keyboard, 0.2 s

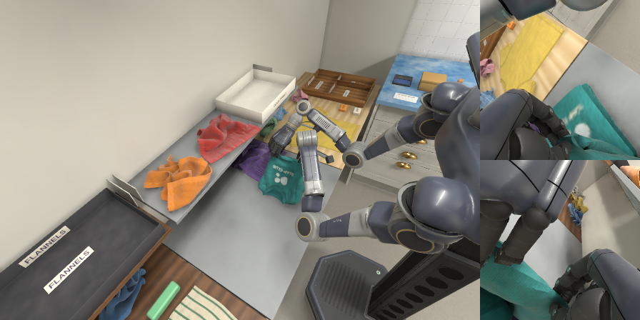R 118 792 808, -27 96 0, -63 -17 -76, 3, tips 16 43 122, 21 60 125, 4 61 125, -13 56 122, -27 58 109. L 221 791 722, -27 96 1, -63 -17 -76, 0, tips 16 -44 122, 20 -58 125, 4 -58 125, -13 -54 122, -27 -56 109. Base. Camera 978, -6 71 70, 100 8 0

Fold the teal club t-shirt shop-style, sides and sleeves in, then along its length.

R> d5 f4 w5 k1 x3 L> d4 f4 w5 k1 q1
